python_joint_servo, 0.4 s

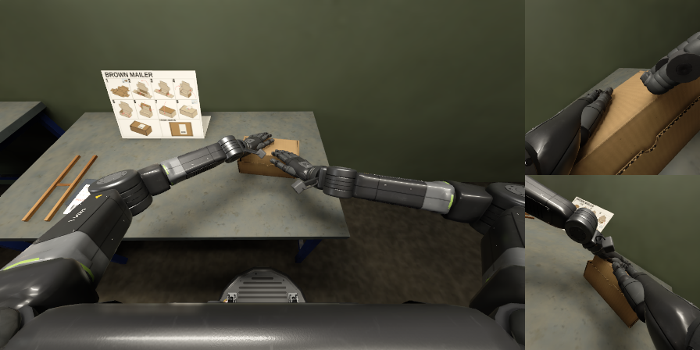R joints 64 51 -89 122 21 -43 78, 434 -74 109, 13 34 -93, 91 33 25, 29, tips 56 104 74, 27 143 97, 5 153 102, -17 145 98, -40 124 85. L joints 61 22 -79 74 37 -33 48, 605 2 46, 14 -28 -95, -91 35 -24, 29, tips 56 -104 74, 27 -143 97, 4 -153 102, -18 -145 98, -40 -123 85. Torso joints 313. Base. Head 0 52. Camera 79 -1 616, 59 0 -80, 0 -100 0
right.servo_j([1.116, 0.898, -1.553, 2.132, 0.363, -0.757, 1.357])
right.gripper.move(0.029)
right.move_thumb(0.056, 0.104, 0.074)
right.move_index(0.027, 0.143, 0.097)
right.move_middle(0.005, 0.153, 0.102)
right.move_ring(-0.017, 0.145, 0.098)
right.move_little(-0.040, 0.124, 0.085)
left.servo_j([1.061, 0.384, -1.373, 1.290, 0.647, -0.580, 0.841])
left.gripper.move(0.029)
left.move_thumb(0.056, -0.104, 0.074)
left.move_index(0.027, -0.143, 0.097)
left.move_middle(0.004, -0.153, 0.102)
left.move_ring(-0.018, -0.145, 0.098)
left.move_little(-0.040, -0.123, 0.085)
torso.move(0.313)
base.move(0.000, 0.000, 0.000)
head.move(0.000, 0.908)

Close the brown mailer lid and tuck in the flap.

right.servo_j([1.025, 0.823, -1.535, 2.073, 0.222, -0.763, 1.396])
right.gripper.move(0.030)
right.move_index(0.028, 0.143, 0.097)
right.move_middle(0.004, 0.153, 0.103)
right.move_ring(-0.018, 0.145, 0.097)
right.move_little(-0.040, 0.125, 0.084)
left.servo_j([1.120, 0.476, -1.372, 1.366, 0.780, -0.603, 0.777])
left.move_thumb(0.055, -0.104, 0.074)
left.move_middle(0.005, -0.154, 0.102)
left.move_ring(-0.018, -0.144, 0.098)
left.move_little(-0.039, -0.118, 0.090)
head.move(-0.002, 0.907)
